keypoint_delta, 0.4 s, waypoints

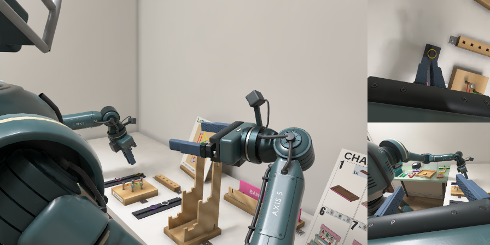R 24 190 631, -82 7 56, 56 -9 83, 110. L -189 459 1153, 32 91 27, 66 -1 -75, 8. Base. Camera 530, 1 25 97, 100 -3 0

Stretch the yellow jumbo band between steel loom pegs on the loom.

L520544520503499497497499504
